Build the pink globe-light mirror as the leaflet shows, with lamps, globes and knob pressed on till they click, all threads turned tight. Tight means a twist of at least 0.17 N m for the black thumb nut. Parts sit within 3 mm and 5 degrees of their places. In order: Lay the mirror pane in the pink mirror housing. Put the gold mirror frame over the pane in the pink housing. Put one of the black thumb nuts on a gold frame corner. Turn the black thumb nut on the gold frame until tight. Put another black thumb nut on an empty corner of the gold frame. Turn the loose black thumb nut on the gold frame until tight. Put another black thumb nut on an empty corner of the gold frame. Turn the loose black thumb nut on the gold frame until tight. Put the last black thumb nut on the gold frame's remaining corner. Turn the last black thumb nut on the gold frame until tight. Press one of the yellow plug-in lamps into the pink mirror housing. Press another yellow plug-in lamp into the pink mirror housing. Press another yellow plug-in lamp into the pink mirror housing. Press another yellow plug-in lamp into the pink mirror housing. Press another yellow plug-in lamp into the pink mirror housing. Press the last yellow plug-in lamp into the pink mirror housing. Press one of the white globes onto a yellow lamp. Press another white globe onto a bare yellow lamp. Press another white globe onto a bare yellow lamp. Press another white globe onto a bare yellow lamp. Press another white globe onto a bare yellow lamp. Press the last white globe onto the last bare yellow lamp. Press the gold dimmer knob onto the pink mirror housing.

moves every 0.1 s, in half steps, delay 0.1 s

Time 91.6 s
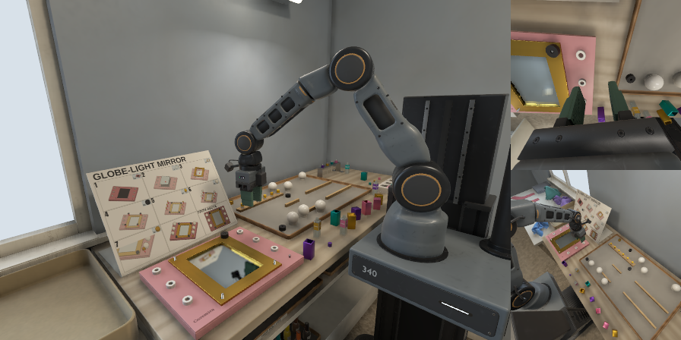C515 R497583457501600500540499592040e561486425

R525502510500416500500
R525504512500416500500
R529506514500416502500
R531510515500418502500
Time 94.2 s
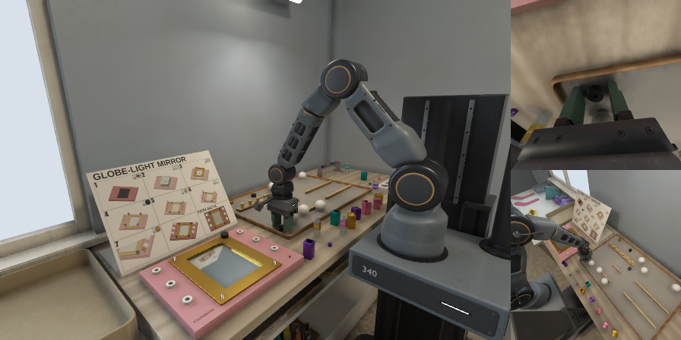C515 R521612467500600500431500572040e558492437

hold
hold
R500504500502500500477
hold
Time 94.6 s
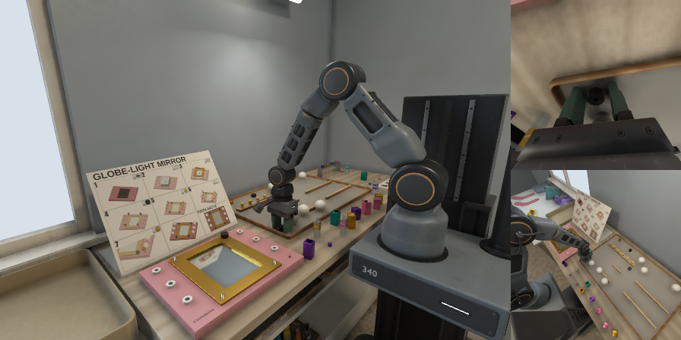C515 R521613467500600501431500572040e558493437

hold
hold
hold
hold
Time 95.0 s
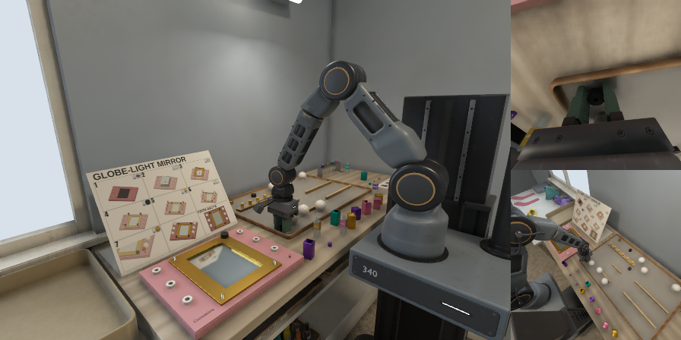C515 R522613467500600500431500572024e558492437

R496498504
R496476504
R498448502500500500500
R502416498
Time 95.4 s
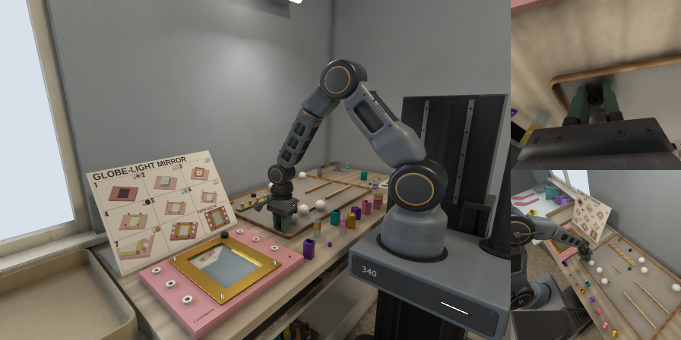C515 R521610467500600501431499572024e559492437

R499398494500498500500
R496394480500490500500
R495404460498480500500
R491434443498470500500
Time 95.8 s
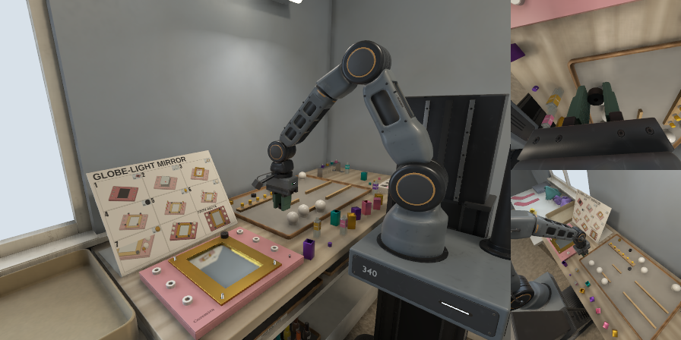C515 R521587463500600501426499567024e572481425

R488466431500464500500
R485488425500460500500
R485496425500460500500
R486500427498462500500
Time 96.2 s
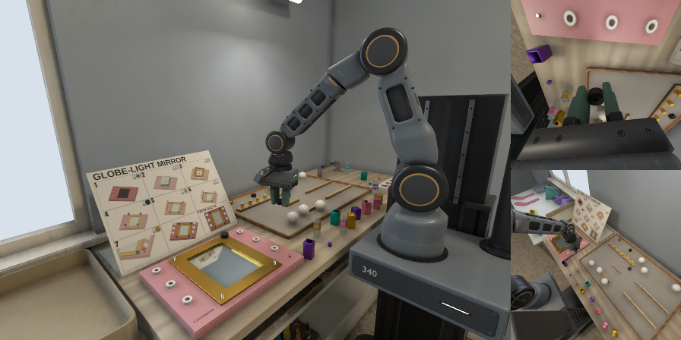C515 R518583449499600501411499545024e576479417

R485502425498462500500
R485504421500462500500
R487510415500462500500
R484522409498466500500
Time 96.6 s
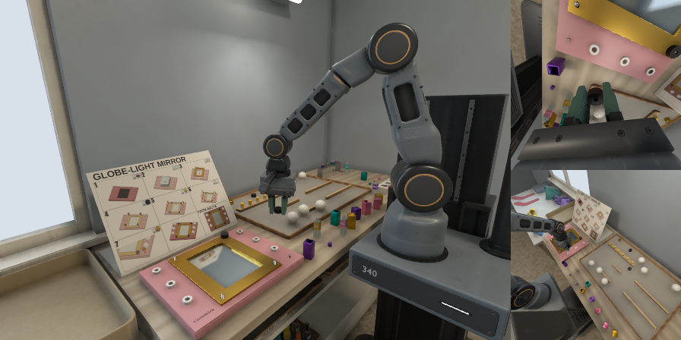C515 R515583434499600501403499522024e576478414

R482532407498472500500
R484542413500482500500
R487548421500492500500
R489544439498498500500
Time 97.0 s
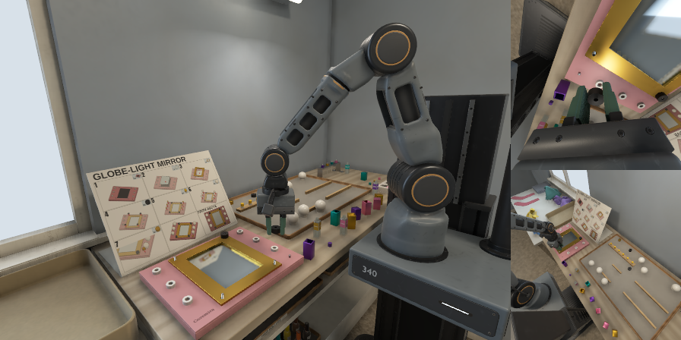C515 R512590416499600501400499505024e572479410

R490534457
R496518476
R499506492500500500500
R500502500
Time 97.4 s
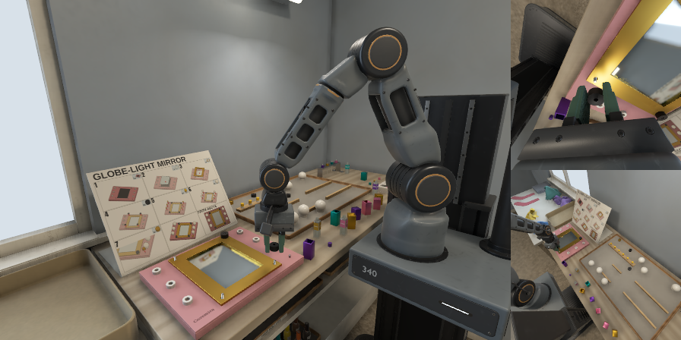C515 R510596408499600500400499504024e565481407

hold
R500500500
hold
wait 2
R500518500
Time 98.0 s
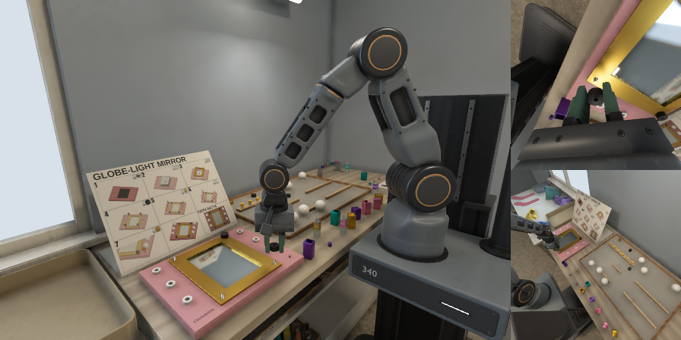C515 R510596408499600500400499504024e565482407

R502536500
R502542500
R502532500
R500524500
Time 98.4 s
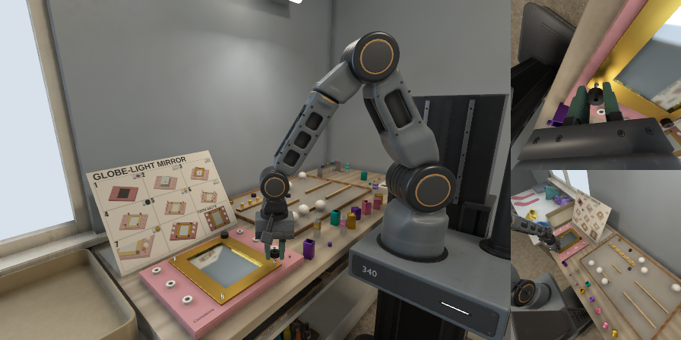C515 R510603408500600500400500504024e559484407

R498518500
R500510500
hold
hold
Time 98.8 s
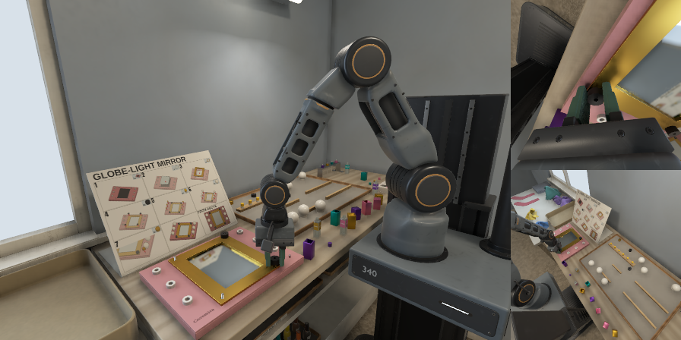C515 R510606408500600500400500504024e557485407

R500500500500546500500
R500500500500590500500
R500500500500612500500
R500500500500614500500
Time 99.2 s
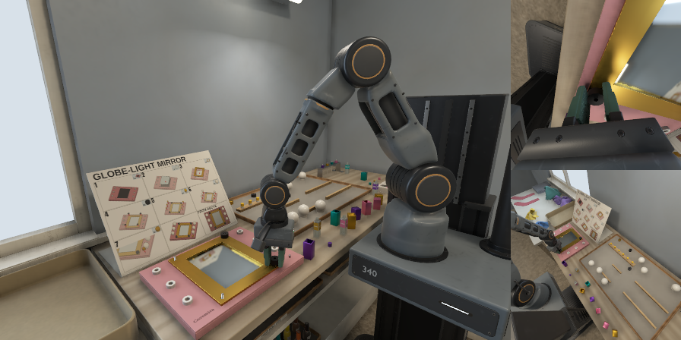C515 R510606408500600501406499534024e557485407

R500500500500614500500
R500500500500614500500
R500500500500614500500
R500500498500614500500
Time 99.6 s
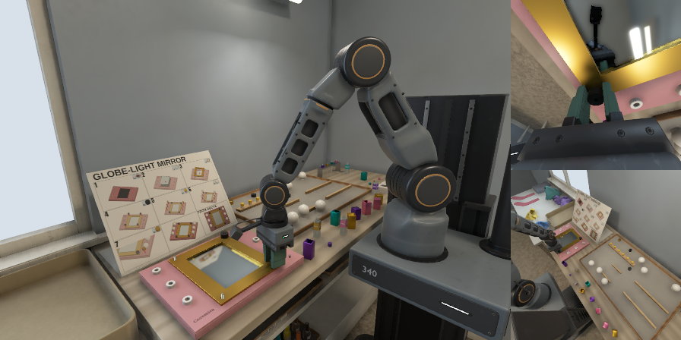C515 R510606408500600501460499592024e557486407

R500500498500614498500
R500500498500614498500
R500500498500614500500
R500500498500614500500
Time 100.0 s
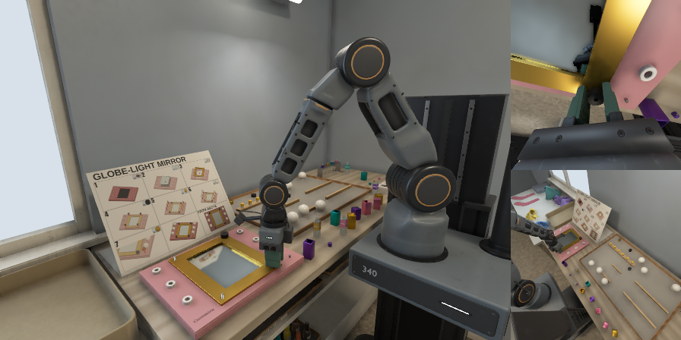C515 R510606408501600500549499587024e557486407

R500500498500614500500
R500500498500616500500
R500500498500616498500
R500500498500614498500
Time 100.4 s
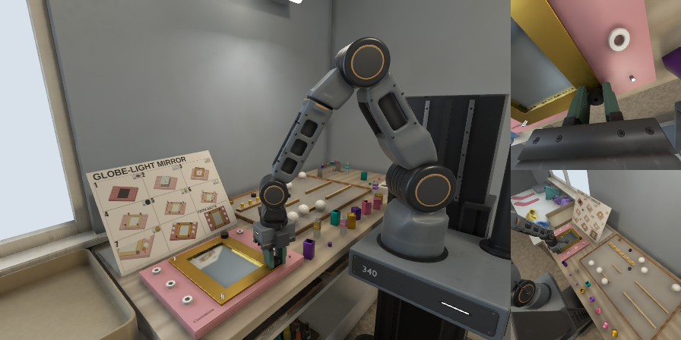C515 R510606408500600500597500524024e557486407

R500500498500614498500
R498500498500614498500
R498500498500614498500
R498500498500614500500
